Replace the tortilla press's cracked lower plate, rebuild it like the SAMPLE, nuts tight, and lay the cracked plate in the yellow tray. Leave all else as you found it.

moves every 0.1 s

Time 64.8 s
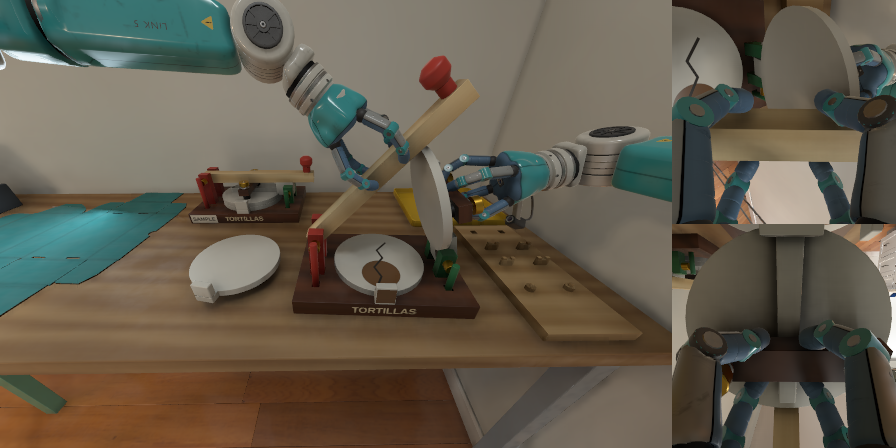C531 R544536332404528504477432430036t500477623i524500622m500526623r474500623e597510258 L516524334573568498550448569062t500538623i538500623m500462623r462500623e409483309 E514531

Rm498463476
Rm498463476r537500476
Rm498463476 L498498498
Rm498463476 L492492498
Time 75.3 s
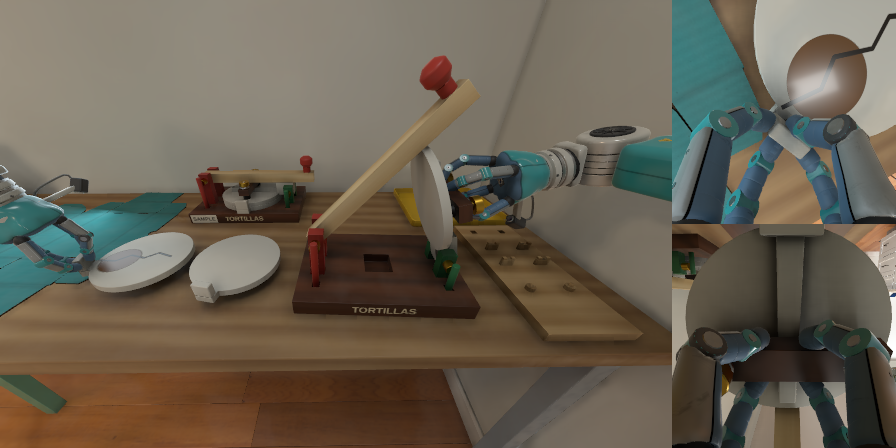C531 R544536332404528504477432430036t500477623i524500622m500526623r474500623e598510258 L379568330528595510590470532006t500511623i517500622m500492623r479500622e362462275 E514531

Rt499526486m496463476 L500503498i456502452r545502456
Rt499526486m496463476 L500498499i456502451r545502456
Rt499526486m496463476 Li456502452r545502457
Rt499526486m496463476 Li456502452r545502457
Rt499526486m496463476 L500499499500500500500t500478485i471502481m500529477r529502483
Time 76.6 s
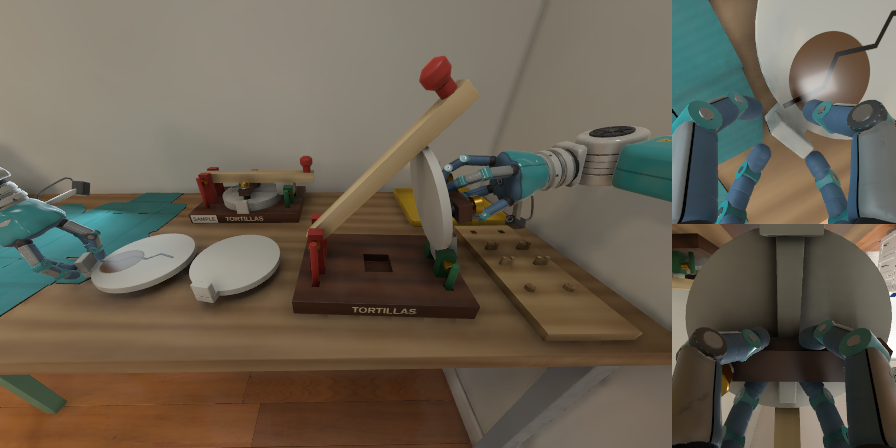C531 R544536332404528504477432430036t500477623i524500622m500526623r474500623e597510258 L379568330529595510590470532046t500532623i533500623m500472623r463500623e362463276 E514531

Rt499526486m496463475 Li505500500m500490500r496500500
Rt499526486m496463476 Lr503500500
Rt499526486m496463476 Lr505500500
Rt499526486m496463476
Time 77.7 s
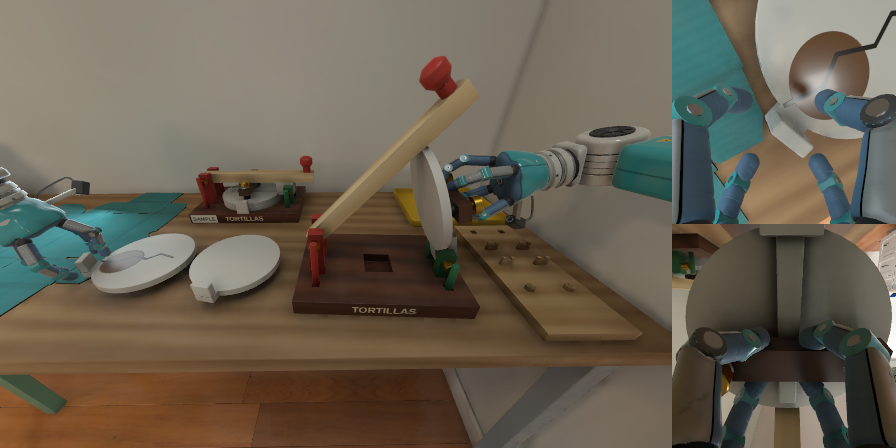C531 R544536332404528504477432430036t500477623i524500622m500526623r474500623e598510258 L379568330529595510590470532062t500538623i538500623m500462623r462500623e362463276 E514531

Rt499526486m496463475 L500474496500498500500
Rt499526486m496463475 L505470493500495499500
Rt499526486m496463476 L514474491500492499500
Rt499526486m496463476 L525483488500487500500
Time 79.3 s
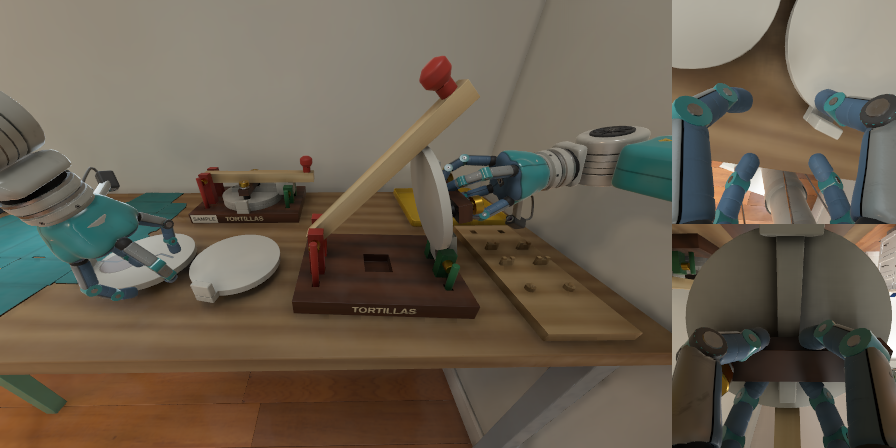C531 R544536332404528504477432430036t500477623i524500622m500526623r474500623e598510258 L431557313512595530537468587062t500538623i538500623m500462623r462500623e367463283 E514531

Rt499526486i467499479m496463476 L534502488500484500500
Rt499526486i467499479m496463475 L526501490500488500500
Rt499526486i467499479m496463475 L517500493500492500500
Rt499526486i467499479m496463475 L508499496
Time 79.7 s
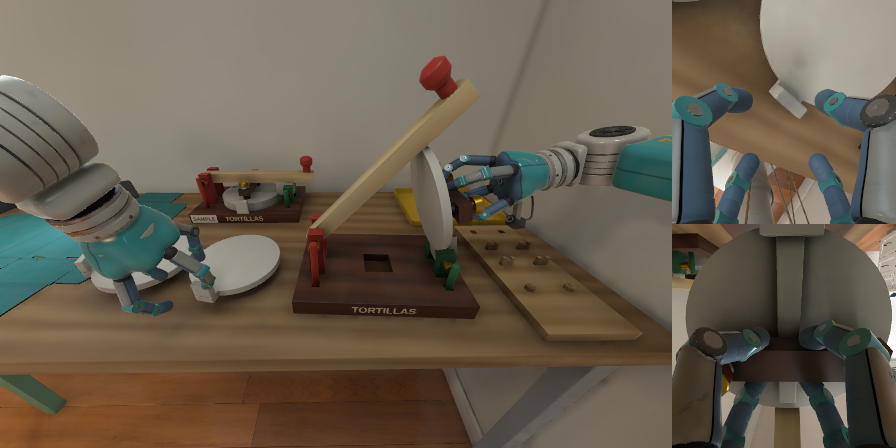C531 R544536332404528504477432430036t500477623i524500622m500526623r474500623e597510258 L443558309506595532519468593062t500538623i538500623m500462623r462500623e376472293 E514531

Rt499526486i467499479m496463476
Rt499526486i467499479m496463475r538499474
Rt499526486i467499479m496463475r538499474
Rt499526486i467499479m496463475
Rt499526486i467499479m496463475r538499474
Rm496463476r538499474 L499499499
Rm496463476r538499474
Rt499526486i467499479m496463475r538499474 L499499498
Rt499526486i467499479m496463475r538499474 L499499498
Rm496463476r538499474
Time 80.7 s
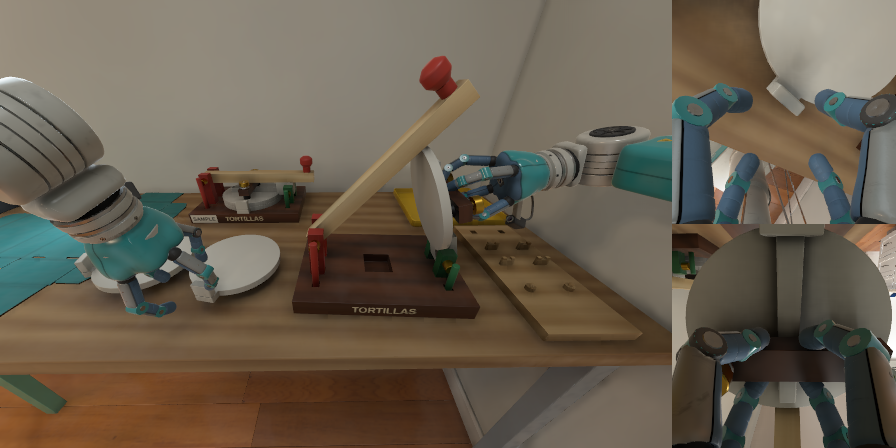C531 R544536332404528504477432430036t500477623i524500622m500526623r474500623e597510258 L443558309506595531519468593062t500538623i538500623m500462623r462500623e377472293 E514531

Rm496463476r538499474 L499499499t500498500i498500500m500503500r502500500
Rm496463476r538499474 L498503503501499500500t500496500i495500500m500505500r504500500
Rm496463476r538499474 L496509507m500505500r504500500e502502502
Rt499526486i467499479m496463475r538499474 L496513508500499500500t500496500i495500500m500505500r504500500
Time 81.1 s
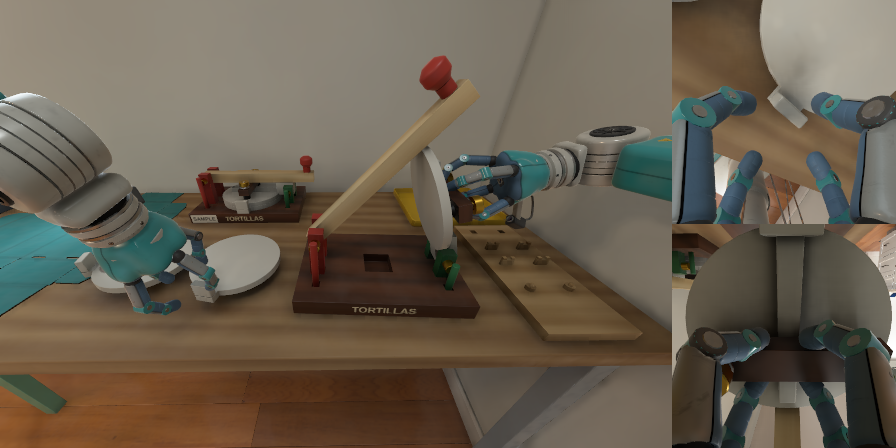C531 R544536332404528504477432430036t500477623i524500622m500526623r474500623e598510258 L442561311506595532518467593055t500534623i534500623m500466623r465500623e377473294 E514531

Rt499526486i467499479m496463475r537499474 L498514508t500496500i495500500m500505500r504500500
Rt499526487i467499480m496463476r538499474 L499514505t500496500i495500500m500505500r504500500
Rt499526487i467499480m496463476r538499474 L500512503t500496500i495500500m500505500r504500500
Ri467499480m496463476r538499474 L500507501t500496500i495500500m500505500r504500500
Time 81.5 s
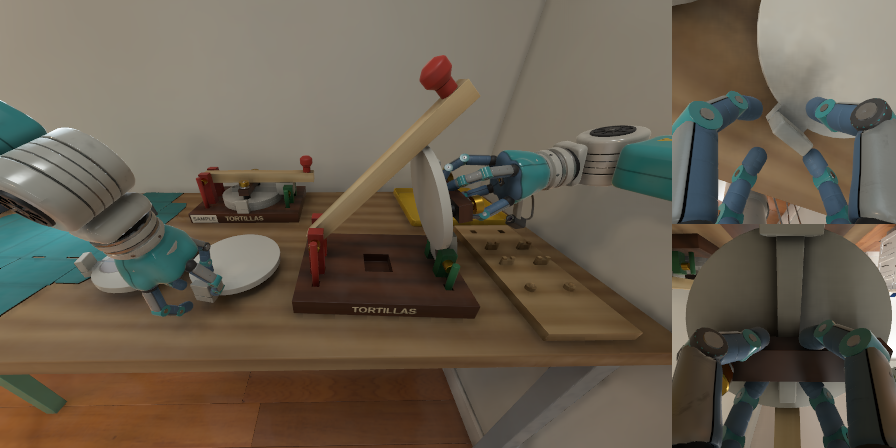C531 R544536332404528504477432430036t500477623i524500622m500526623r474500623e598510258 L442567314505595532518468593045t500530623i530500623m500471623r469500623e379476295 E514531

Rt499526486i467499480m496463476r538499474 L500501500t500496500i495500500m500505500r504500500
Rt499526486i467499480m496463476r538499474 Lt500496501i495500500m500505500r504500501
Rt499526486i467499480m495463476r538499474 Lt500496501i495500500m500505500r504500501
Rt499526486i467499480m495463476r538499474 Lt500496500i495500500m500505500r505500500
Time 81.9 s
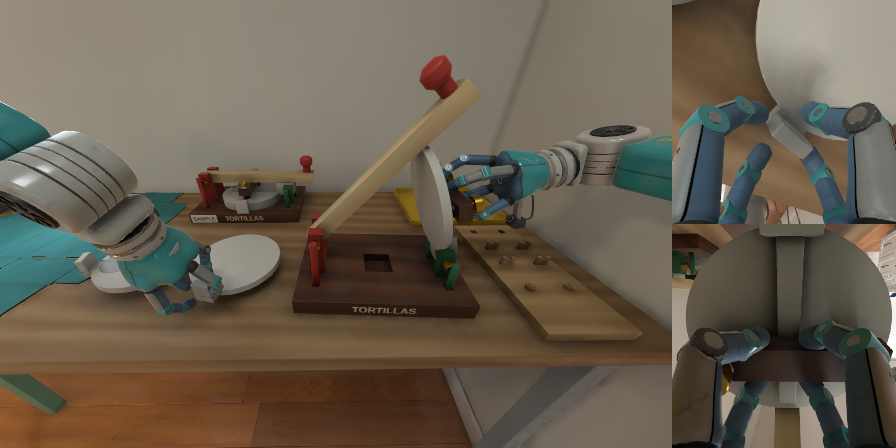C531 R544536332404528504477432430036t500477623i524500622m500526623r474500623e598510258 L442567314506595532518468593035t500525623i524500623m500477623r473500624e379477295 E514531

Rt499526486i467499480m495463476r538499474 Lt500495500i495500500m500505500r506500500
Rt499526486i467499480m495463476r538499474 Lt500495500i495500500m500505500r506500500
Rt499526486i467499480m495463476r538499474 Lt500495500i495500500m500505500r506500500
Rt499526486i467499480m495463476r538499474 Lt500495500i499500500m500506500r501500499
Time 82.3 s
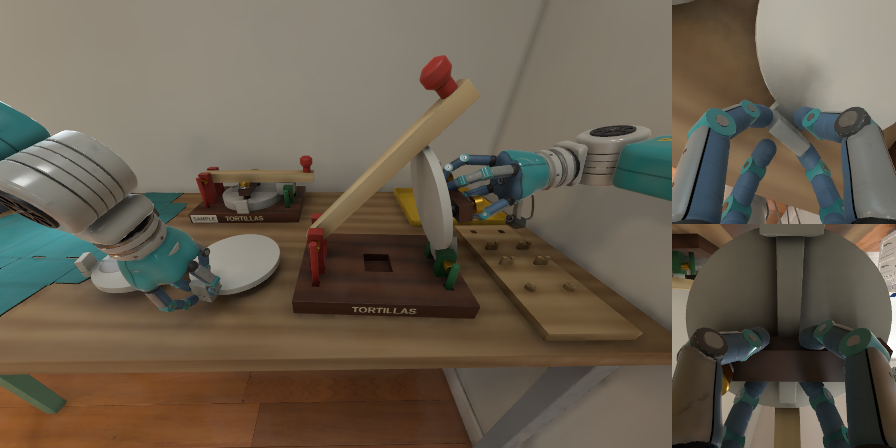C531 R544536332404528504477432430036t500477623i524500622m500526623r474500623e598510258 L442567314506595532518468593022t500519623i520500624m500483623r478500624e379477295 E514531

Rt499526486i467499480m495463476r538499474 Lt500495500i500500499m500506500
Rt499526486i467499480m495463476r538499474 Lt500495500i500500499m500506500
Rt499526486i467499480m495463476r538499474 Lt500495500m500506500
Rt499526486i467499480m495463476r538499474 Lm500506500
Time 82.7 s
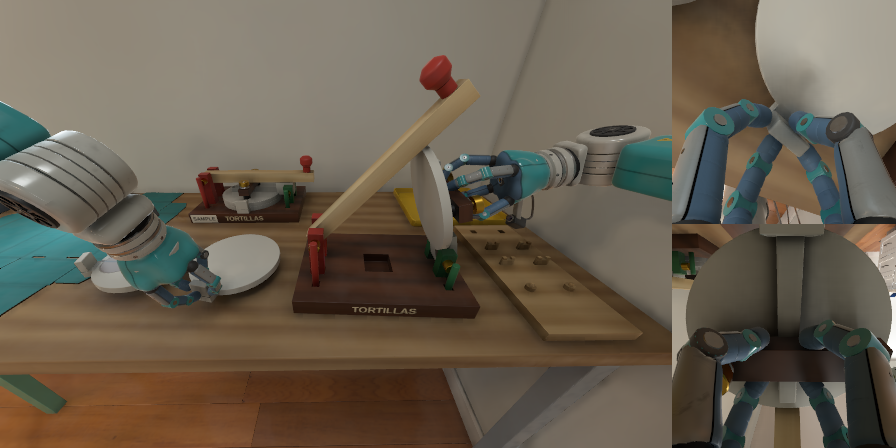C531 R544536332404528504477432430036t500477623i524500622m500526623r474500623e598510258 L442567314505595532518468593011t500514624i521500623m500489624r477500623e379477295 E514531

Rt499526486i467499480m495463476r538499474 Lt500500499m500506500
Rt499526486i467499480m495463476r538499474 Lt500494497i492500497m500508495r508500497
Rt499526486i467499480m495463476r538499474 Lt500478485i470500481m500529476r530500482
Rt499526486i467499480m495463476r538499474 Lt500466471i457500461m500540453r544500462
Rt499526486i467499480m495463476r538499474 Lt500463464i454500451m500542444r546500452
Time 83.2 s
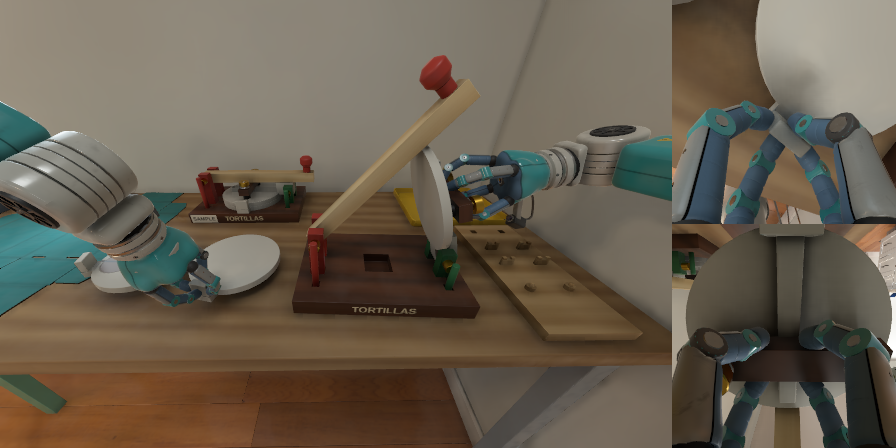C531 R544536332404528504477432430036t500477623i524500622m500526623r474500623e598510258 L442568314505595532518468593006t500513623i518500622m500493622r480500622e379477295 E514531

Rt499526486i467499480m495463476r538499474 L500491499t500464465i455500452m500541445r546500453
Rt499526486i467499480m495463476r538499474 L500483499i455500453r545500454
Rt499526486i467499480m495463476r538499474 L500478500
Rt499526486i467499480m495463476r538499474 L499477499t500464466
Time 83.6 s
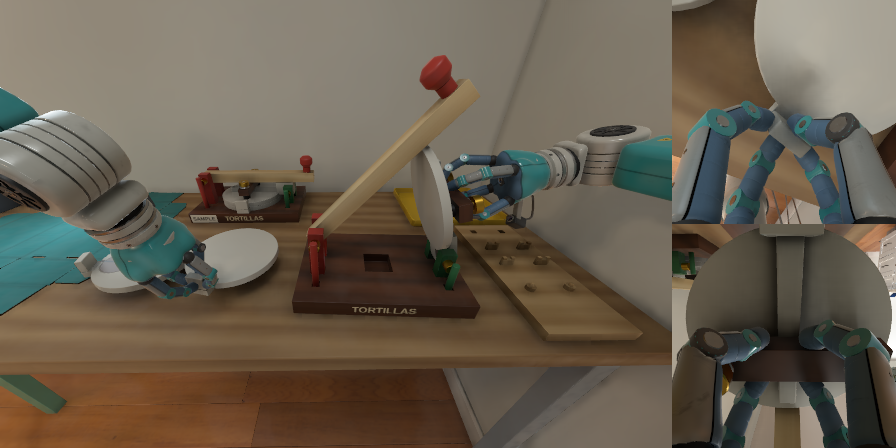C531 R544536332404528504477432430036t500477623i524500622m500526623r474500623e598510258 L442563314505595531518469593006t500512622i518500622m500493622r480500622e378474294 E514531

Rt499526486i467499480m495463476r538499474 L500484499
Rt499526486i467499480m495463476r538499474 L500493499
Rt499526486i467499480m495463476r538499474
Rt499526486i467499480m495463476r538499474
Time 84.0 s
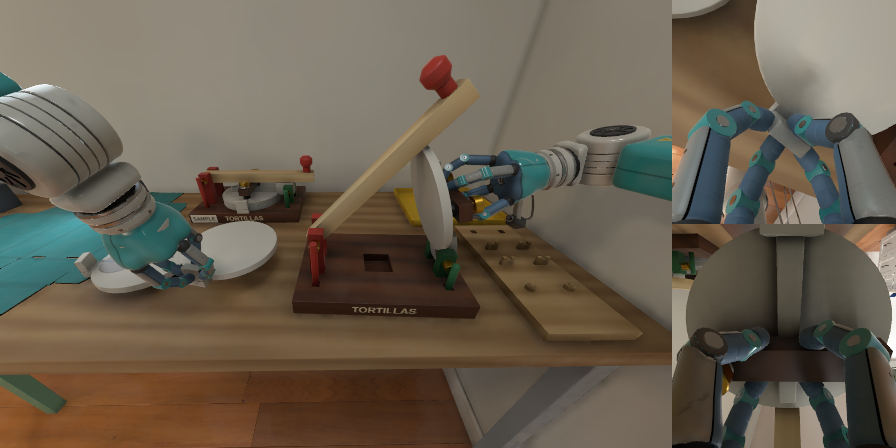C531 R544536332404528504477432430036t500477623i524500622m500526623r474500623e598510258 L442559314505595531518469593006t500512622i518500622m500493622r480500622e377471294 E514531

Rt499526486i467499480m495463476r538499474 L499497498502500499500
Rt499526486i467499480m495464476r538499474 L498494497502504499500
Rt499526486i468499480m495464476r538499474 L496490496501509499500e495488494
Rt499526486i468499480m495464476r538499474 L495486495501513500500
